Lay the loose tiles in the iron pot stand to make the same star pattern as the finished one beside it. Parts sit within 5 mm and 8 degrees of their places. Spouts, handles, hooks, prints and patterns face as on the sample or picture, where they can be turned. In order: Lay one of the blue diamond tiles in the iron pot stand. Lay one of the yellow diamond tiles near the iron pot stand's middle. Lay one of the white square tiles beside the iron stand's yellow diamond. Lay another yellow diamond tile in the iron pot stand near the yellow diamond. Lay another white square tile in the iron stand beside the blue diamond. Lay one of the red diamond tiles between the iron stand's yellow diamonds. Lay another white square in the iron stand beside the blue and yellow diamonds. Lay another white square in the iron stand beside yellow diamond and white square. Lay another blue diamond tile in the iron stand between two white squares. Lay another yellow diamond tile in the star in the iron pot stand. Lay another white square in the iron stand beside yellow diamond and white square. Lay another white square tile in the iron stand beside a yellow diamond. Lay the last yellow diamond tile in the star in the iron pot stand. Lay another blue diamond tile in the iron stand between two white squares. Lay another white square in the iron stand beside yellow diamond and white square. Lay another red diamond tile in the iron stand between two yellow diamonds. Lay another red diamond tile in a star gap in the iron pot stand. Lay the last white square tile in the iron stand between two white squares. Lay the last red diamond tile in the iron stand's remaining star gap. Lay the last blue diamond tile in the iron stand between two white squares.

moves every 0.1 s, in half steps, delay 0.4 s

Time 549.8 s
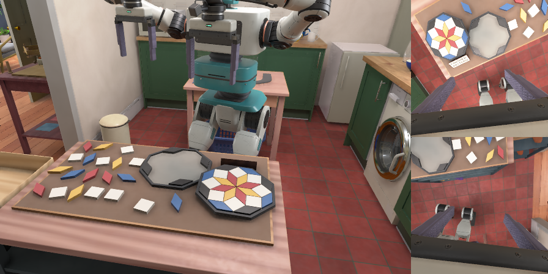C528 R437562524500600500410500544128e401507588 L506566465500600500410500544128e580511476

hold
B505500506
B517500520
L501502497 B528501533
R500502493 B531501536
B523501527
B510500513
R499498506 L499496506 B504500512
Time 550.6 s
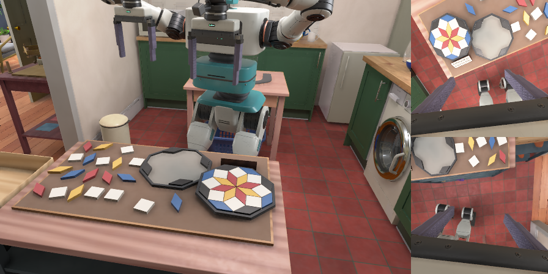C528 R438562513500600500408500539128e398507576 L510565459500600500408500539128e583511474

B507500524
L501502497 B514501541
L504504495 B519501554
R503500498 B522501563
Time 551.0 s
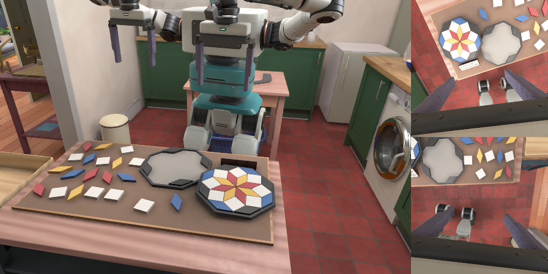C528 R440562502500600500406500533128e397507561 L515565452500600500406500533128e587511471

B524501568
B524502570
B523502567
B521501561
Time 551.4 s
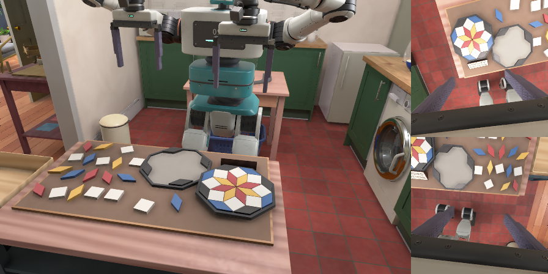C528 R450562482500600500402500518128e398507535 L532566444500600500402500518128e600511475

B518500551
B513500538
R498500501 B508501524
L498498501
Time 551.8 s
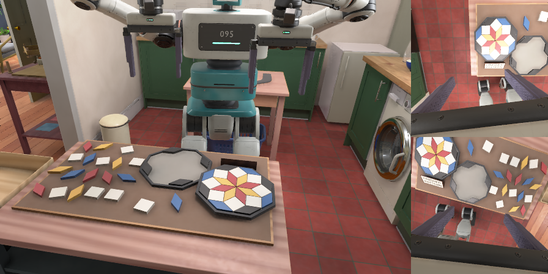C528 R468562459500600500400500498128e406507500 L556566439500600500400500498128e616511482

R497500502
hold
hold
hold
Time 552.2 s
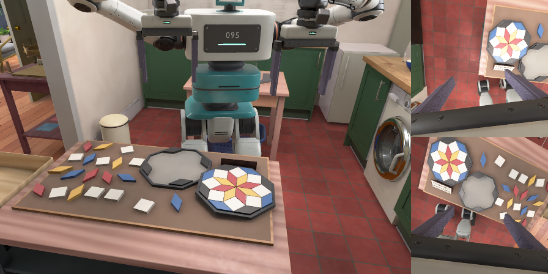C528 R476562451500600500401500490128e411507487 L566566438500600500401500490128e622511486

R503510498500504500500 L509506506500498500500
R506524494500510500500 L521512515
R514546489500516500500 L542524526500496500500
R523566484500522500460 L560534536500492500500
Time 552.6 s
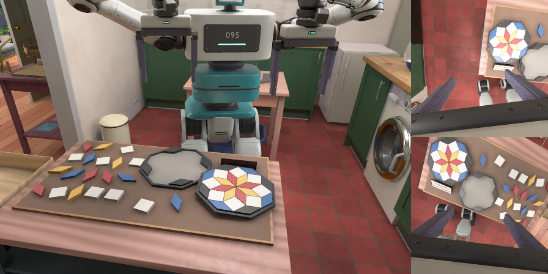C528 R476562451500600500400500490128e411507487 L565566438500600500400500490128e622511486

R526580482500526500460 L569542544500492500500
R527586479500526500460e522514470 L575544550502492499500
R527590479500524500460e525514468 L578546551502492499500
R529588478499524498460e527520467 L578546551501492502500
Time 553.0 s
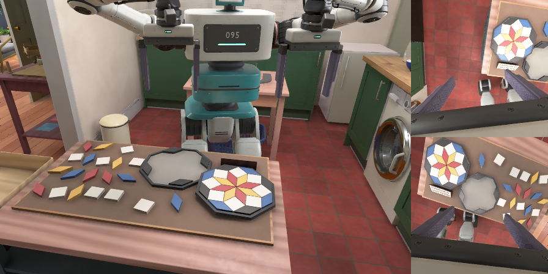C528 R479572449500600500400500502128e412510484 L573570443500600499401500486128e631514491

R529588478499524498460 L578546551501494502500
R527588479498524501460 L578546551502494499500
R527588479498524501461 L578546551501492497500
R529588478499526498500 L577544549502492499500
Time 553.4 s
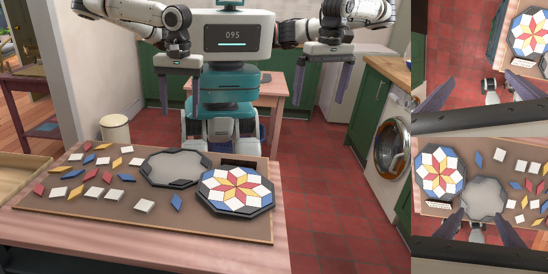C528 R485591444500600501402500521058e418514477 L590580454499600499402499480128e646521505

R525582480499526498500e535532469 L570540546502492499500
R523572484499524498500e534524475 L561536542502492499500
R518554487499520498500 L548528532
R513538490497514499500 L535520523500496500500
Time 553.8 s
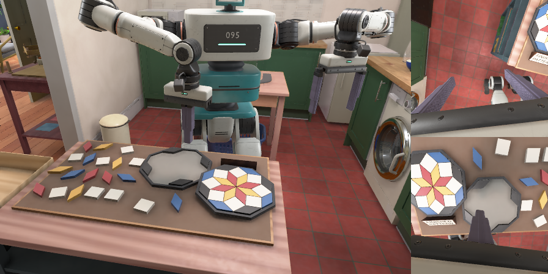C528 R491611440500600501408499539000e426521468 L607591465499600500403499475128e656531522

R506524494498508501500 L520512514
R503512498500504500500 L509506506
L503502501
hold
